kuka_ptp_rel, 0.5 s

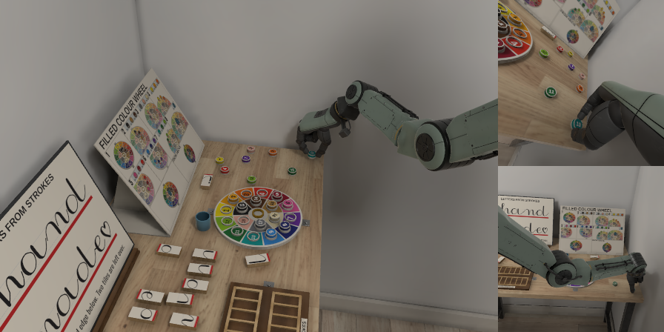R joints 64 37 49 25 -56 -59, 463 -606 37, -5 -17 -98, 96 -28 0, 9, tips 20 36 148, 21 76 149, 8 52 79, -14 50 71. Torso joints 712. Base. Camera 475 568 815, 13 -80 -59, -99 -17 2

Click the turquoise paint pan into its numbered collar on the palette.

PTP_REL {A1 -5.59, A2 -9.65, A3 24.92, A4 -6.07, A5 -12.19, A6 12.13}
GRIP(0.0)
SET_middle({middle_x 0.0, middle_y 2.0, middle_z -3.1})
SET_ring({ring_x -0.1, ring_y 2.7, ring_z -3.4})
